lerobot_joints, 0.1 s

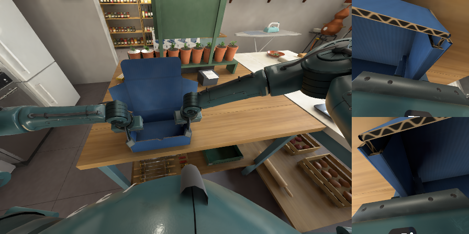R joints 103 9 -124 94 77 -51 78, 498 5 24, 36 9 -93, -26 96 -1, 18. L joints 76 58 -95 124 52 -78 87, 428 239 24, 36 10 -93, -26 96 0, 21. Torso joints 422. Base. Head 6 46. Camera 107 8 472, 69 7 -72, 10 -99 0
{"right_j1.pos": 102.6, "right_j2.pos": 8.7, "right_j3.pos": -124.3, "right_j4.pos": 94.4, "right_j5.pos": 76.5, "right_j6.pos": -50.6, "right_j7.pos": 78.2, "right_grip.pos": 17, "left_j1.pos": 76.2, "left_j2.pos": 58.5, "left_j3.pos": -95.4, "left_j4.pos": 124.1, "left_j5.pos": 52.0, "left_j6.pos": -78.0, "left_j7.pos": 86.9, "left_grip.pos": 19, "t1.pos": 422.4, "forward.pos": 0.0, "left.pos": 0.0, "turn_left.pos": 0.0, "pan.pos": 6.0, "tilt.pos": 45.9}

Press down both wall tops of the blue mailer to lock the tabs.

{"right_j1.pos": 105.6, "right_j2.pos": 10.4, "right_j3.pos": -122.1, "right_j4.pos": 97.6, "right_j5.pos": 79.1, "right_j6.pos": -53.2, "right_j7.pos": 77.9, "right_grip.pos": 26, "left_j1.pos": 78.6, "left_j2.pos": 59.9, "left_j3.pos": -93.2, "left_j4.pos": 126.6, "left_j5.pos": 55.9, "left_j6.pos": -80.8, "left_j7.pos": 85.5, "left_grip.pos": 26, "t1.pos": 421.7, "forward.pos": -0.1, "left.pos": -0.1, "turn_left.pos": 0.0, "pan.pos": 6.0, "tilt.pos": 45.9}
